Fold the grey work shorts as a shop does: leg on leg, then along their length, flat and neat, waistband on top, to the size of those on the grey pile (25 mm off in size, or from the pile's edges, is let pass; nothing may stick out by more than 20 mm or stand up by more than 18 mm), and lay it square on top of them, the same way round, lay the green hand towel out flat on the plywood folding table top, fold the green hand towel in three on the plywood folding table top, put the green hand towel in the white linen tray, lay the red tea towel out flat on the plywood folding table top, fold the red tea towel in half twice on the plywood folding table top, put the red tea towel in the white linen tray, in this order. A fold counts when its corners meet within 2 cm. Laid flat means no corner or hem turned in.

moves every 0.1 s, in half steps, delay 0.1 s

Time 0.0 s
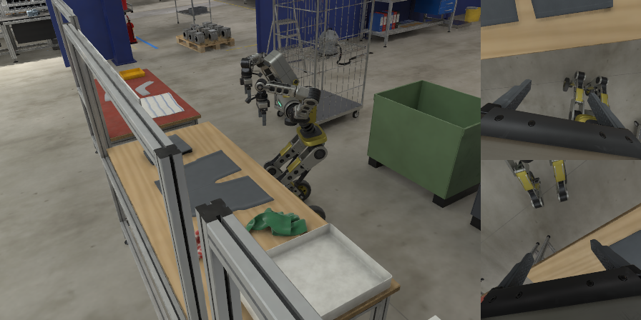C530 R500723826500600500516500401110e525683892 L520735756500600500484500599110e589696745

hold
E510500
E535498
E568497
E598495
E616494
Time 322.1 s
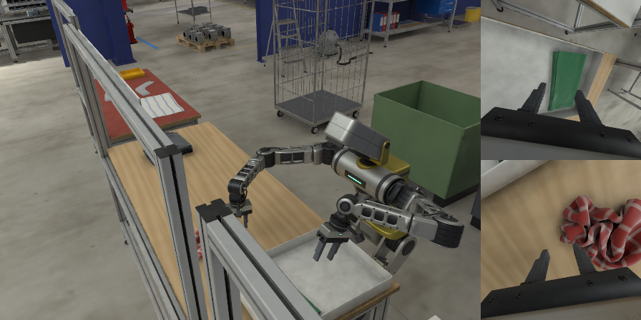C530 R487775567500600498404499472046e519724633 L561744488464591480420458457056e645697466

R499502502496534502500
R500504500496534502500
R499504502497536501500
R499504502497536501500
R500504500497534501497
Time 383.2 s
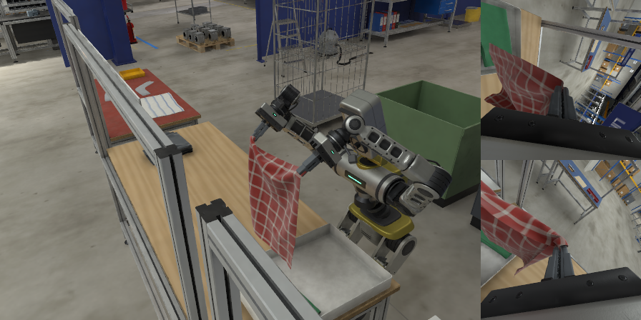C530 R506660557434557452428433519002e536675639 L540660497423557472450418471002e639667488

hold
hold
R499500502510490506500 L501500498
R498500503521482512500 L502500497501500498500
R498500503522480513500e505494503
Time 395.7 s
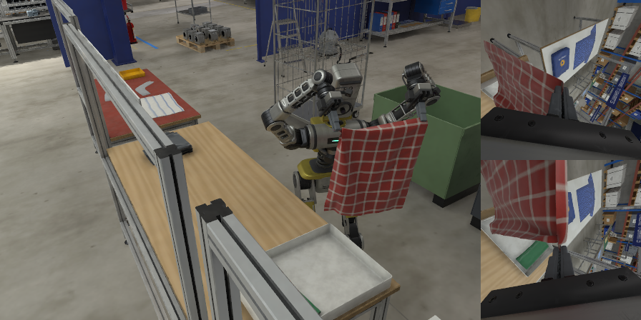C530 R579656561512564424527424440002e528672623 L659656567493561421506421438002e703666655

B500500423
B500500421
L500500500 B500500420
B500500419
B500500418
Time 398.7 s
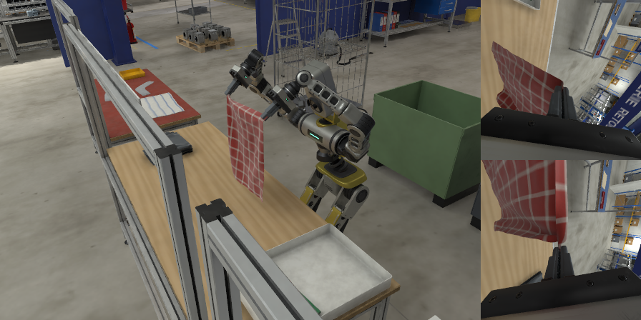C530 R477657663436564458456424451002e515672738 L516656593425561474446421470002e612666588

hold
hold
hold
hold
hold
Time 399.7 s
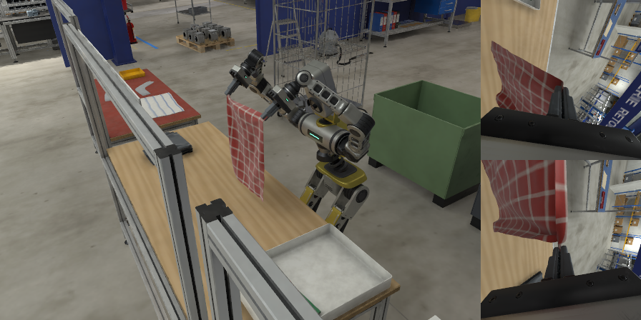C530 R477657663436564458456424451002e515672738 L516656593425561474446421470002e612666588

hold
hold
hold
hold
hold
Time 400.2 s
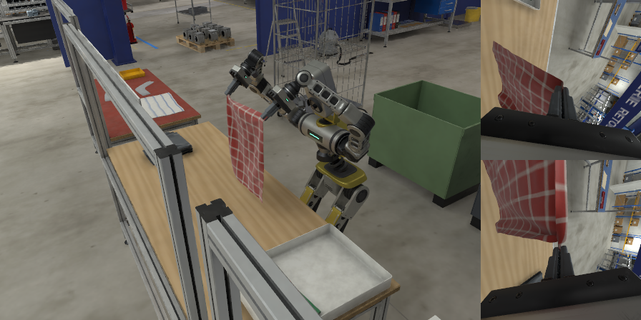C530 R477657663436564458456424451002e515672738 L516656593425561474446421470002e612666588

hold
hold
hold
hold
R482510492498500503500 L483510490498500503500
R464520482496500507500 L462520481497500505500
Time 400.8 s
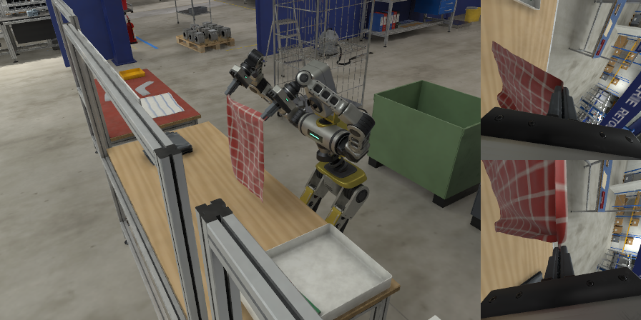C530 R477657663436564458456424451002e515672738 L516656593425561474446421470002e612666588

R455524477496500507500 L454524476496500507500
R457522478494500506500 L457522478496500507500
R458520481494500506500 L461520480496500507500
R458522481496500507500 L457522478494500506500
R456522480496500507500 L457522478494500506500
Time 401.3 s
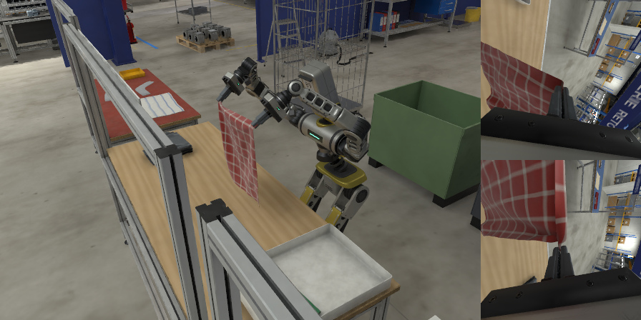C530 R467662658432558455461420454002e510676737 L505662587422556472451417472002e607669586

R457522478495500509500 L457522478496500507500
R459522479495500509500 L458522476496498507500
R459522479496500507500 L458522476496498507500
R459522479494500506500 L459522479496500507500
R460522477493500508500 L459522479496500507500
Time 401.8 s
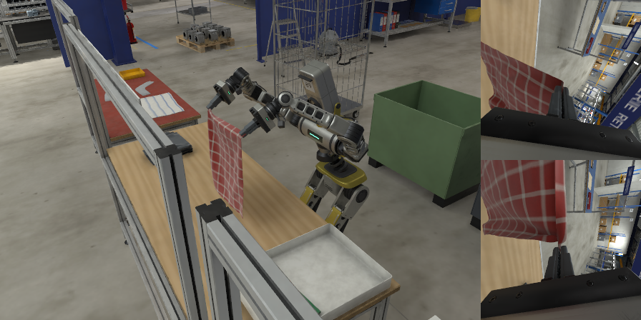C530 R456668652429552453466416457002e507682735 L494668582419551470455414475002e601673585

R459522479495500509500 L459520479495500509500
R458522481496500507500 L459522479496500507500e480510503
R459520479496500507500 L460522477496500507500
R459522479496500507500 L459520479496500507500
R459522479495500509500 L458522476496500507500
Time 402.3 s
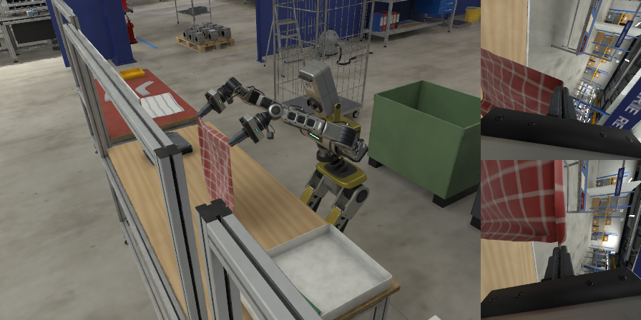C530 R443675646425545451472412461002e504687732 L481674575416543468462410479002e595676585

R457522478493500508500 L457522478494500506500
R459520479494500506500 L459522479494500506500
R459520479496500507500 L459522479495500509500
R459522479495500509500 L459522479495498509500
R459522479495500509500 L457522478496498507500
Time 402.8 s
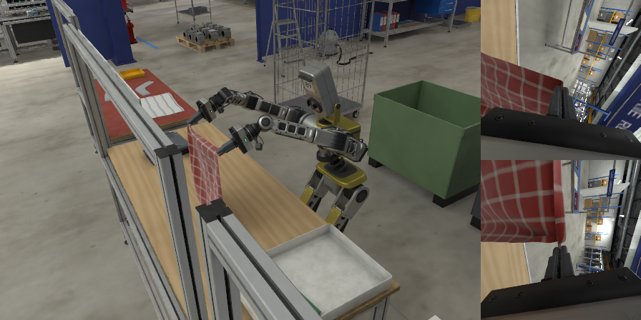C530 R431681640423538449478409465002e502692726 L470681569413537466467407482002e586682586

R458522481496500507500 L457520478496500507500
R462520481496500507500 L462520481496500507500
R477512487 L477512487
hold
hold
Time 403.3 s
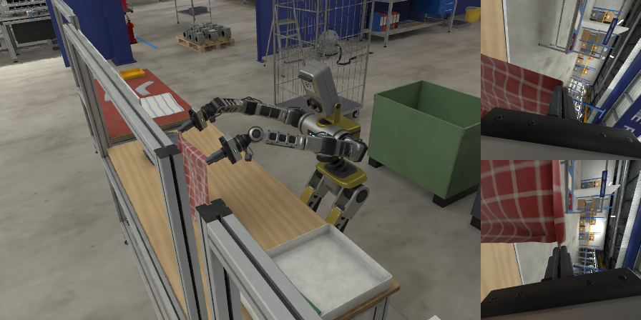C530 R421686635421532448484407468002e500696720 L459686564412531464472405485002e578688589

hold
hold
hold
E500503
E500521
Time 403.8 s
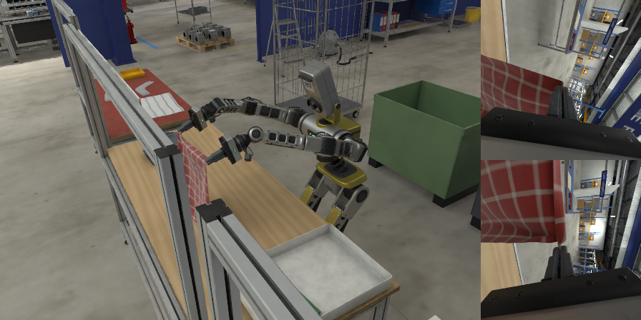C530 R422686635421531448484407468002e500696720 L460686564412531464473405485002e578688589

L500500500 E500549
E500575
E500585
E500571
hold
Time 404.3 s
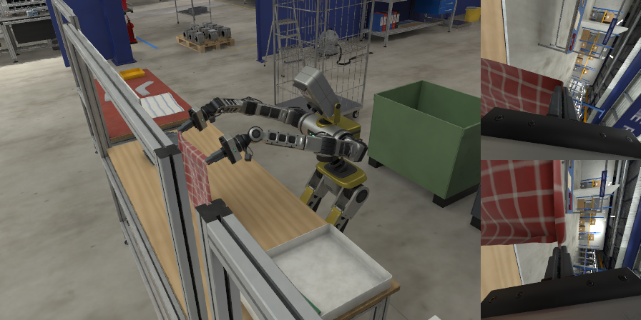C530 R422686635421531448484407468002e500696720 L460686564412531464473405485002e578688589

hold
hold
hold
hold
hold
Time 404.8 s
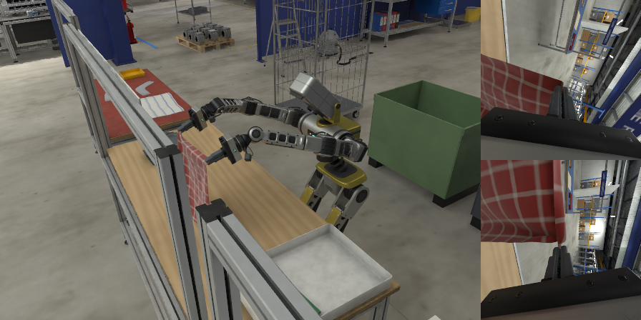C530 R422686635421531448484407468002e500696720 L460686564412531464473405485002e578688589

hold
hold
hold
hold
hold
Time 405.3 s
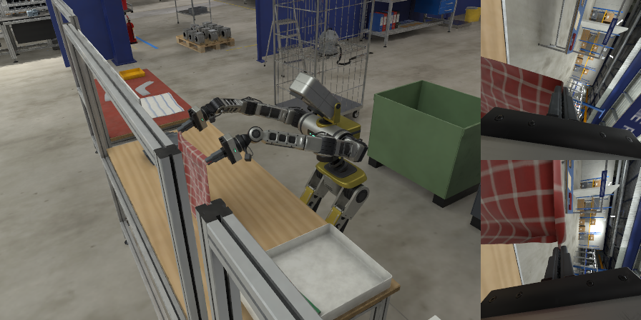C530 R422686635421531448484407468002e500696720 L460686564412531464473405485002e578688589

hold
hold
hold
hold
hold
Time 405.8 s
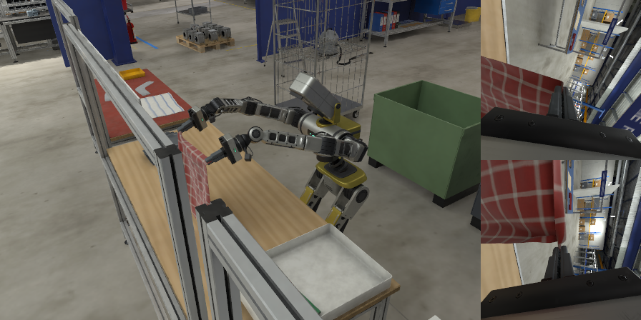C530 R422686635421531448484407468002e500696720 L460686564412531464473405485002e578688589

hold
hold
hold
hold
hold
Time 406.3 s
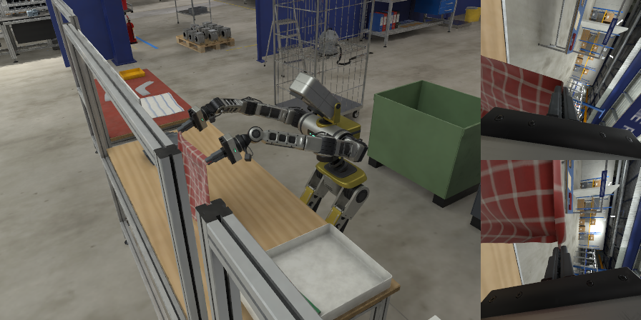C530 R422686635421531448484407468002e500696720 L460686564412531464473405485002e578688589

hold
hold
hold
hold
hold
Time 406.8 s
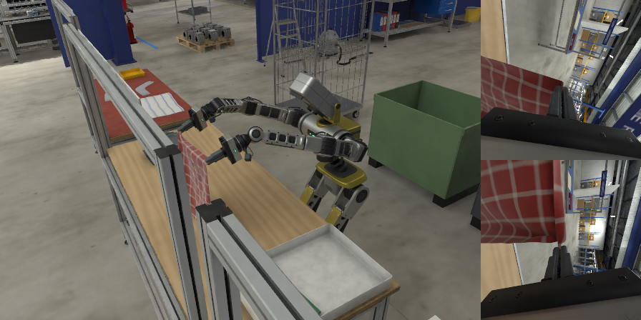C530 R422686635421531448484407468002e500696720 L460686564412531464473405485002e578688589

hold
hold
hold
hold
R512524507502500497500 L512524507502500497500
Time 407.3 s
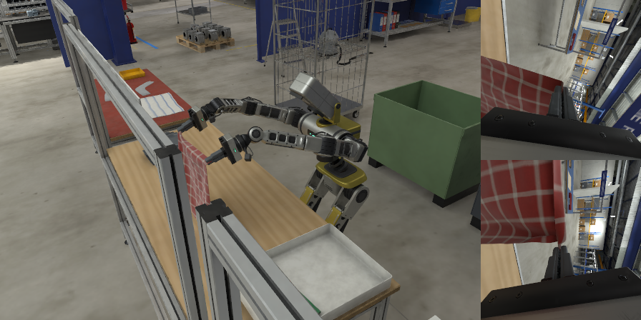C530 R422686635421531448484407468002e500696720 L460686564412531464473405485002e578688589

R524548514504500493500 L524546514504500493500
R532552520506502490500 L536550518505500491500
R540544523505502487500 L541544521506500490500
R546538524504500489500 L545540523507500488500
R547536527506500490500 L547536527507500488500e539486483
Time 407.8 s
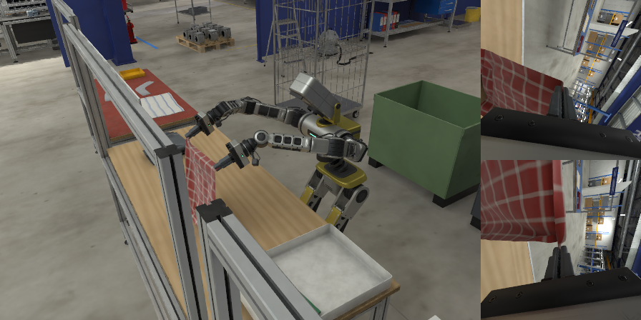C530 R430697639423539450476409465002e499699729 L468697569415539466466408481002e585687583

R547534527506500490500 L549532528506500490500
R550530526506502490500 L550530526506500490500
R550530526504502489500e504496534 L550530526504500489500
R549530527504500489500 L550530526504500489500
R549532528507500488500 L549532528506500490500
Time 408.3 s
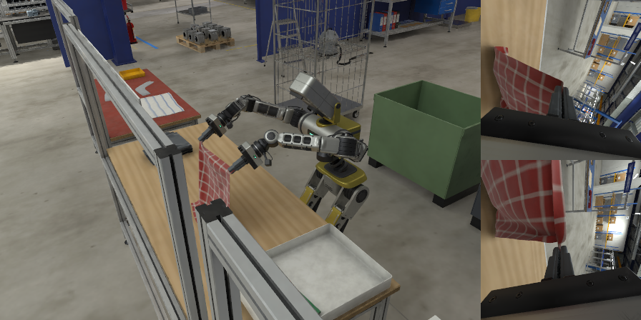C530 R442705646427548452468413462002e499700740 L480705575418548468458412477002e596684578

R547534527507502488500 L549534528507500488500
R548534525505504487500 L548536525508500486500
R547534527506504485500 L548536525508500486500
R547536527506502485500 L547536527507500488500e525498493
R547536527506502485500 L547536527508500486500e524496495
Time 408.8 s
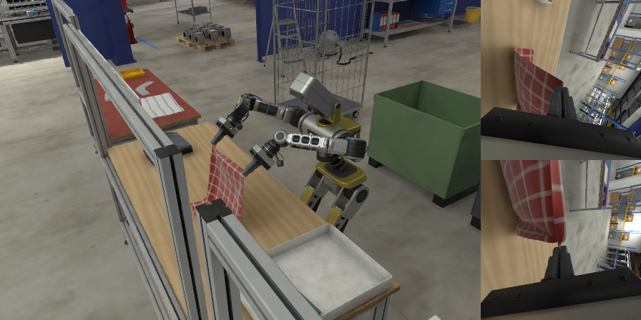C530 R457715654433560456457420458002e499701747 L495716583425559471447420471002e604684575

R548538525506502485500 L547536527508500486500e522500494
R548538525506504485500 L546538524508500486500
R546540524506504485500 L546540524508500486500
R545540526506504485500 L546540524508500486500
R545540526508504486500 L545540526506500485500
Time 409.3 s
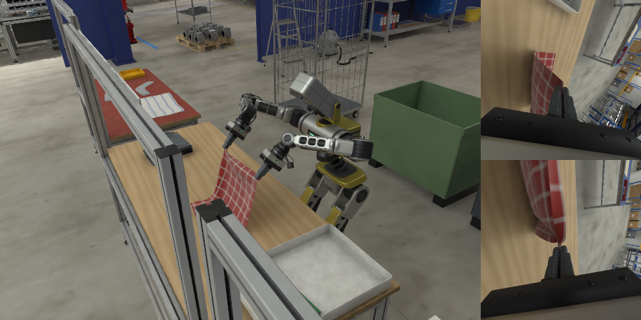C530 R470726661441571462445429455002e500702752 L509726590433570476438429466002e610685573

R545542523507506483500 L544542525507500483500
R545542523507506483500 L544542525509500484500
R544542525507506483500 L545544523508500486500e514504496
R544544525506506485500e502502508 L545544523508500486500e511504497
R542544524506506485500 L544544525508500486500e509506496
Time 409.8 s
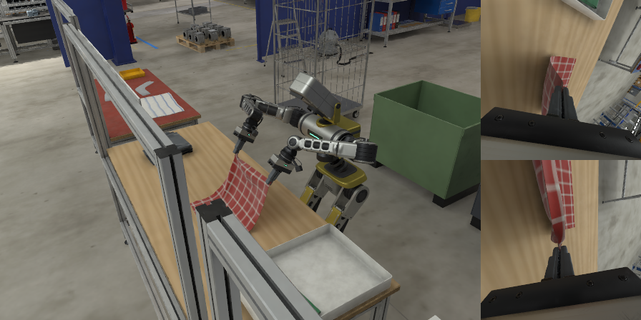C530 R483738668450581469433441454002e500705755 L521738597443580481429441462002e613687571

R543544522507506483500 L543546522509500484500
R543546522507506483500 L541544521509500484500
R542546524506506485500 L540546523508500486500
R540548523506506485500 L540546523508500486500
R538548522506506485500 L540548523509500484500
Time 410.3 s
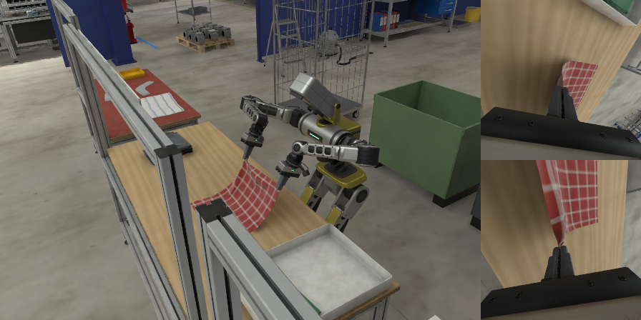C530 R495750674461589477423454456002e500707757 L533750604455588488422454457002e615690569

R538548522507506483500 L539550520507500483500
R539548520507508483500 L539550520506500485500
R538550519507510483500 L537550521508500486500e496510495
R538550519506510485500 L535550520509500484500e493510496
R535552520506510485500 L535550520509502484500e491514495
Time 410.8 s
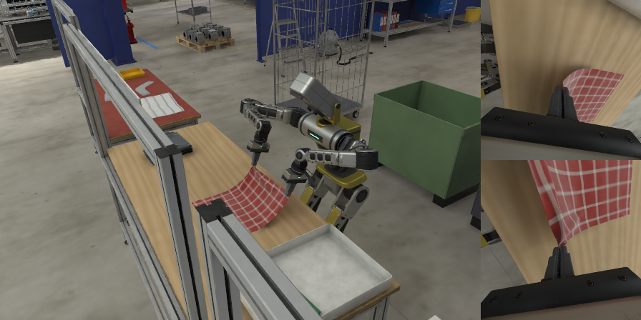C530 R505764680473595485414469459002e500712757 L543764609468595494417469455002e615693568

R533552519507510483500 L535552520508500486500e490516494
R533552519507510483500 L534554517508500486500e486518497
R533552519507510483500 L533554519509500484500
R531554518507510483500 L531552518509500484500e486532492
R531554515505514482500 L531554515509500484500e487544490
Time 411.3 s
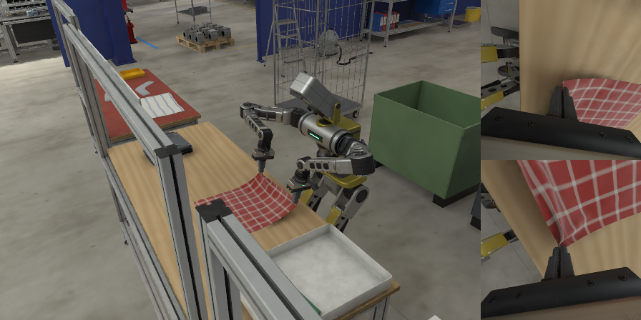C530 R515779685487599493407486467002e499718757 L553779615482598502413485453002e611698566

R527552513506516485500 L527552513509500484500
R516532509505510491500 L516530509
L505508503
hold
hold
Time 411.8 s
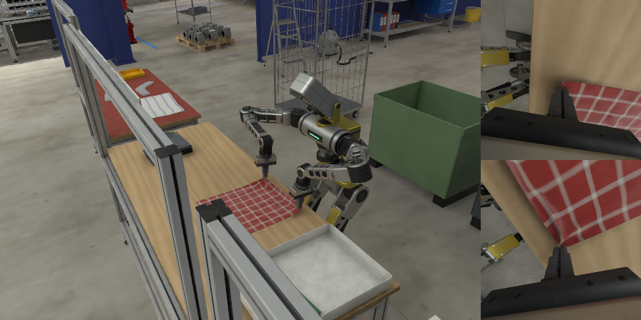C530 R519788687496600498403495474002e499723756 L557787617490599507412494453002e609705565

hold
hold
R502504501500510500500 L502506501501500498500
R505510503499520497500e501500498 L503510502
R507514504500522496500 L505512503501500498500
R504512505502522497500 L505512503
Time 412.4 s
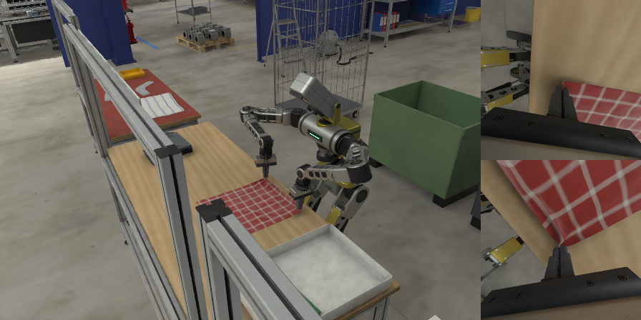C530 R520789688496600498401496484002e499723756 L558789617491599507412495453002e608705565

R506512506502522497500 L505512503501500498500
R507510504501520498522 L505510503501500498523
R503506502
R499500502500504500531 L501500498500500500534
R499494502 L501494498
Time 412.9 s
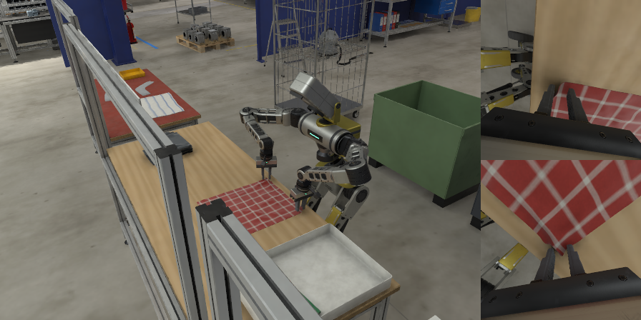C530 R521791689498600499400498499038e499725756 L559791618492599508412496453038e607707565

R499490502 L501490498
hold
R499496502 L501496498
R499488502 L501488498
R501480503500498500503 L503480499500500500504
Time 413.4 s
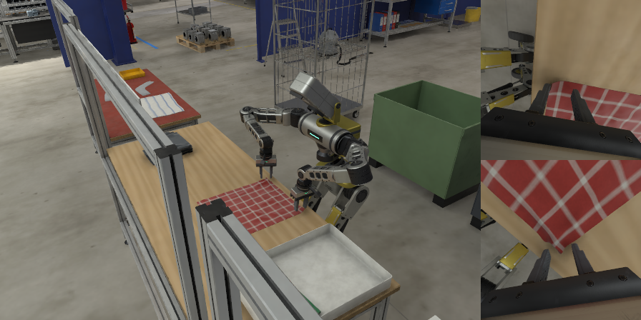C530 R521789689498600499400498500041e499724757 L559789617492599508412496452041e609706564

R501476503 L504476497
R499474502500500500504 L504476497
R499474502 L503476499
R499476502 L503478499
R499486502 L501486498
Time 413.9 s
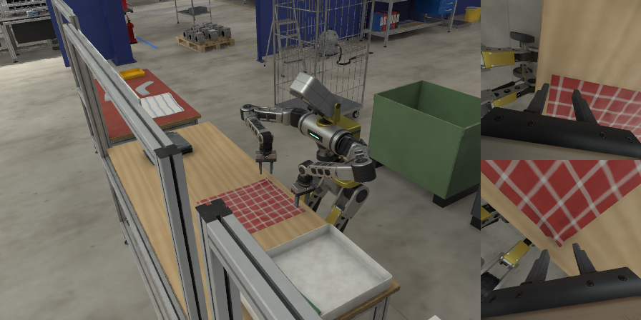C530 R521783690498600499400498499045e499721758 L560783617492599508412496452045e612704564

hold
hold
R502506492501488498478
R505512487499476497462
R504518489499474497500
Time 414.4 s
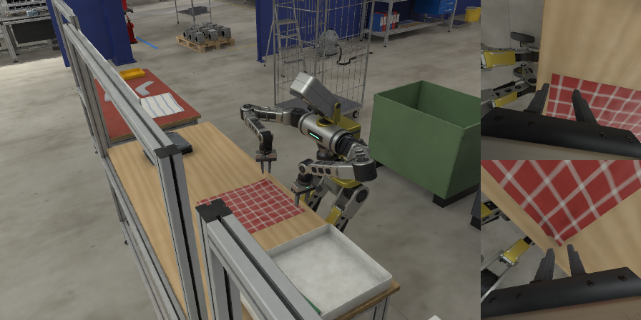C530 R521782689499600499400499493010e499721758 L560782617492599508412496453045e613703564

R504520493501478498495
R503520495501484498500
R502520497501490498500
R501522498e497502496
R501520498
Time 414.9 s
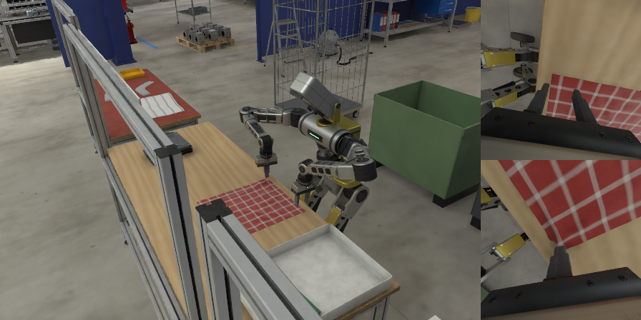C530 R522788687501600500403501477000e498724755 L560782617492599508412496452045e613703564

R500510500
R500504500
hold
R500500500
hold
R500504500
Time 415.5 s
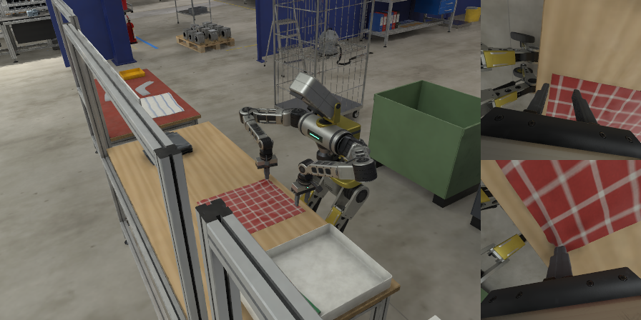C530 R522790687501600500403501477000e498724754 L560782617492599508412496453045e613704564

R500508500
R500510500499498502500
R500510500
R500512500
R500512500
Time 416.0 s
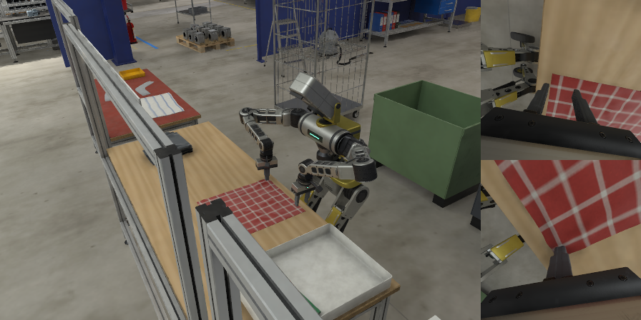C530 R522792687500600499403500476000e498725754 L560782617492599508412496452045e613704564

R500510500
R499508502
R500500500
hold
hold
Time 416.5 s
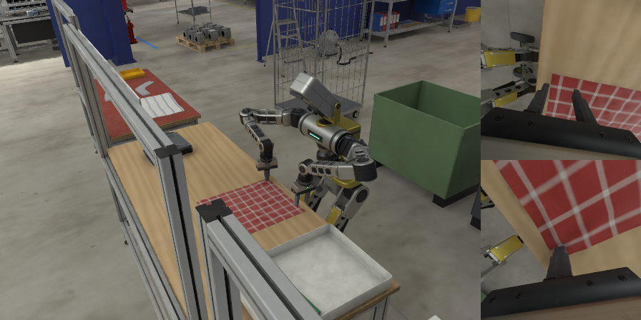C530 R522793687500600499403500476000e498726754 L560782617492599508412496452045e613704564

hold
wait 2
R496462500502498501514 L498498499498500499500
R486426497502494501528 L493494496497500496500
R467420486500484500500 L470480488496500495500
R447434477501474498512 L446466478492500493497
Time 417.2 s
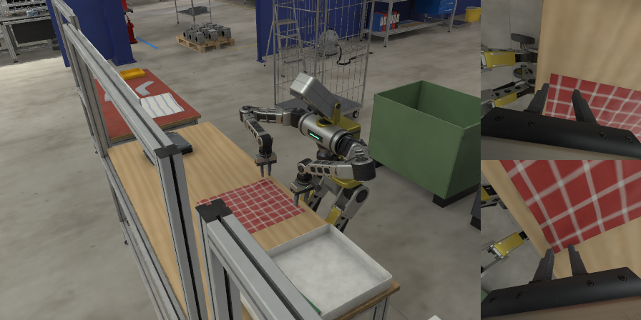C530 R520783686499600500404499473028e498722755 L559780616494600506412497453045e612703565

R433450469501472498500 L427462470492500491500
R426466465500474500500 L421468465493500492500
R421482460500484500500 L420482459496500495500e449490522
R419494457500492500500e492490461 L417494456497500498500
R417500456e492494454 L415500455
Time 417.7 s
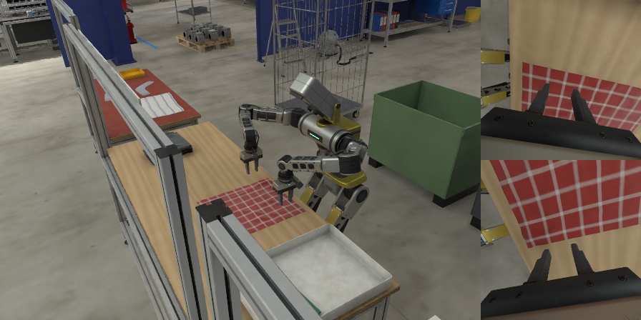C530 R500773677501600501411501454040e497717750 L538773606500600500412500453042e599698570

R417500456499500502503 L417500456
R415502455499500502500 L417500456
R415504455 L416502453
R416506453 L416504453
R416504453 L417504456
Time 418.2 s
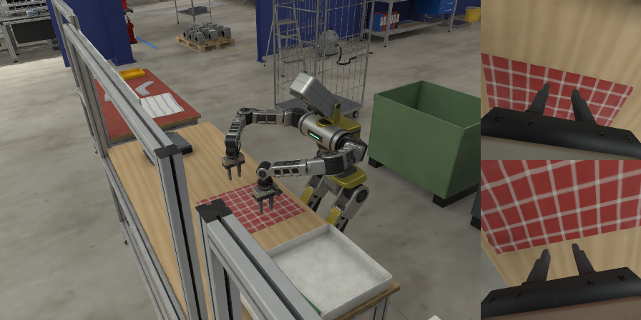C530 R477773664501600500412501453043e495717736 L515773594500600500412500453042e584702576

R418504454 L420506455
R423506457 L423506457
R451506473 L451504473
R483502490
L498498499
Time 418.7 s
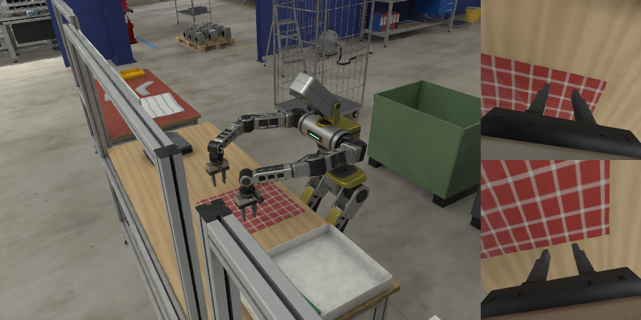C530 R459774654501600500412501453043e497719716 L497774584500600500412501453042e569710587

R500500500
hold
B508500500
B523500500
B538500500
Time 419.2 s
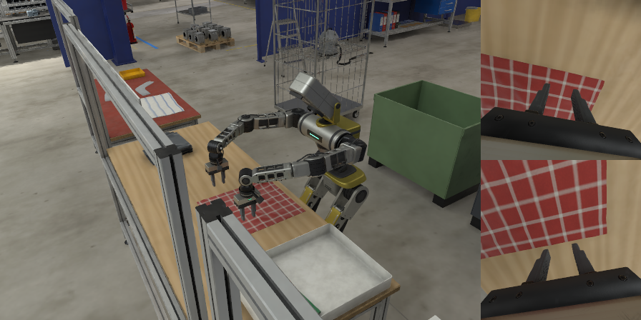C530 R457774654500600500412500453043e496719715 L495773583499600500412499453042e568710586

B547500500
B549500500
B542500499
B528500499
B511500500
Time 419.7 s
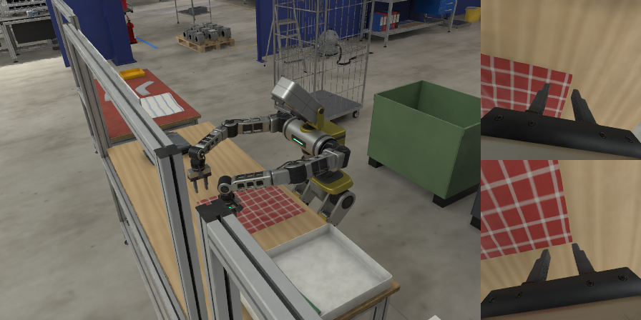C530 R436775642500600500412500453043e475719704 L474774571500600500412500453042e547710575

hold
hold
hold
hold
hold
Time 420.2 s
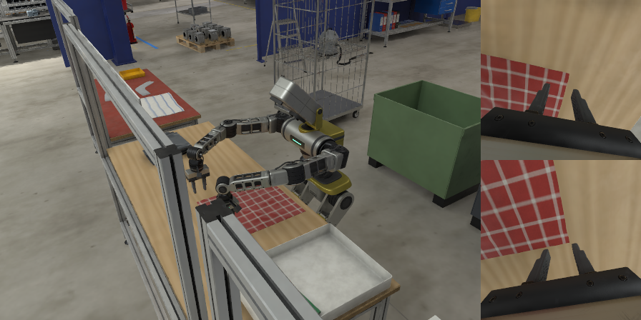C530 R435774641500600500412500453043e473719703 L473774571500600500412500453042e545710574

hold
R496516503500500500497 L497516498
R494530503 L495532497500500500497
R492538502 L494540499
R495538502 L494538499
R496536503 L495536497
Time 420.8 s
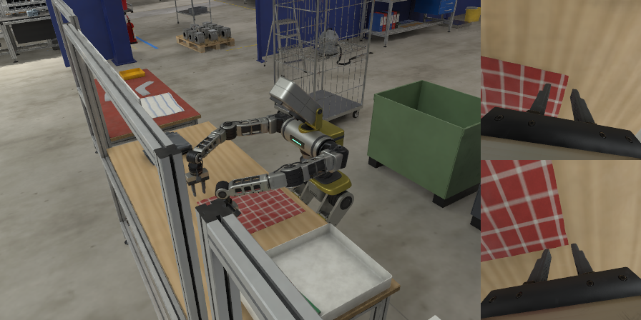C530 R434781642500600500412500453040e473721702 L472780571500600500412500453039e544714574

R496536503 L498538499
R499536502500498500497 L498538499
R500536500500498500497 L500534500
R500522500 L500522500
hold
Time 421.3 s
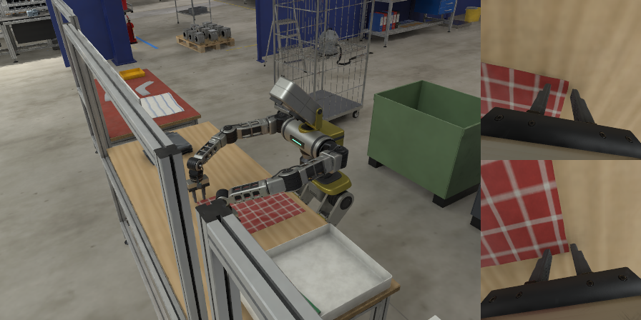C530 R433790642500600500412500452037e473726702 L471790570500600500412500453039e542720576

hold
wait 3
R500502500 L500502500
R500506500 L500506500
R501510498500502500500 L500510500
R501512498 L502510501
